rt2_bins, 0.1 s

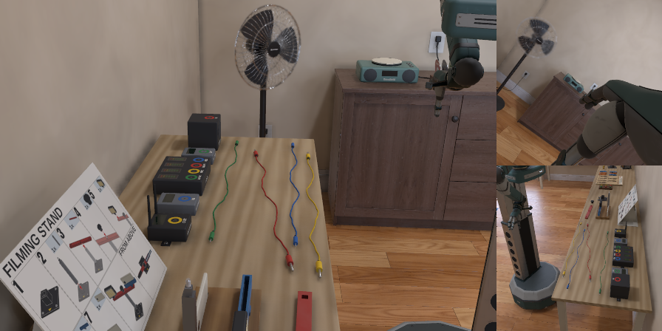R 184 -255 264, 21 -42 -88, 31 -83 47, 96, tips 15 -12 123, 21 106 124, 4 106 125. Base. Camera -17 1453 698, 41 -83 -38, -90 -44 1

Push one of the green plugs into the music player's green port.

0 128 128 128 128 128 128 0 128 128 128 128 128 128 128 128 128 146 128 128
